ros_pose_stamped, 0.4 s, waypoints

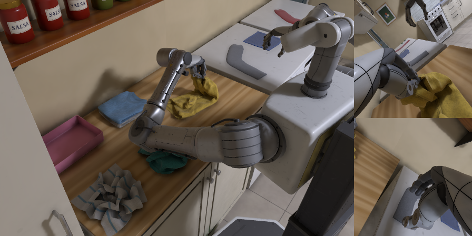R 481 -452 204, 17 1 -99, 98 9 17, 59, tips 12 13 134, 25 88 135, 6 89 136, -12 89 131. L 613 -113 134, 1 -33 -94, -2 94 -33, 0, tips 20 -54 129, 25 -60 135, 6 -61 135, -11 -55 131. Base. Camera -223 695 915, 58 -47 -67, -63 -78 0
right_pose: {position: {x: 0.4812, y: -0.4522, z: 0.2042}, orientation: {x: 0.670, y: 0.737, z: 0.064, w: 0.059}}
right_gripper: {position: 0.0592}
right_thumb: {thumb_x: 0.0125, thumb_y: 0.0134, thumb_z: 0.1343}
right_index: {index_x: 0.0248, index_y: 0.0882, index_z: 0.1355}
right_middle: {middle_x: 0.0061, middle_y: 0.0893, middle_z: 0.1355}
right_ring: {ring_x: -0.0116, ring_y: 0.0895, ring_z: 0.1314}
left_pose: {position: {x: 0.6126, y: -0.1127, z: 0.1336}, orientation: {x: -0.009, y: 0.986, z: -0.167, w: 0.001}}
left_gripper: {position: 0.0000}
left_thumb: {thumb_x: 0.0195, thumb_y: -0.0539, thumb_z: 0.1291}
left_index: {index_x: 0.0249, index_y: -0.0597, index_z: 0.1354}
left_middle: {middle_x: 0.0061, middle_y: -0.0613, middle_z: 0.1354}
left_ring: {ring_x: -0.0110, ring_y: -0.0548, ring_z: 0.1310}
base: {forward: 0.0000, left: 0.0000, turn_left: 0.000}

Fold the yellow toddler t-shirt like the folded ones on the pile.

right_pose: {position: {x: 0.4812, y: -0.4523, z: 0.2041}, orientation: {x: 0.670, y: 0.737, z: 0.063, w: 0.059}}
right_thumb: {thumb_x: 0.0126, thumb_y: 0.0131, thumb_z: 0.1343}
right_index: {index_x: 0.0248, index_y: 0.0885, index_z: 0.1357}
right_middle: {middle_x: 0.0062, middle_y: 0.0896, middle_z: 0.1355}
right_ring: {ring_x: -0.0116, ring_y: 0.0893, ring_z: 0.1314}
left_pose: {position: {x: 0.6123, y: -0.0824, z: 0.1247}, orientation: {x: -0.010, y: 0.981, z: -0.192, w: 0.001}}
left_gripper: {position: 0.0001}
left_thumb: {thumb_x: 0.0215, thumb_y: -0.0759, thumb_z: 0.1161}
left_index: {index_x: 0.0212, index_y: -0.0386, index_z: 0.1245}
left_middle: {middle_x: 0.0060, middle_y: -0.0483, middle_z: 0.1293}
left_ring: {ring_x: -0.0110, ring_y: -0.0547, ring_z: 0.1310}
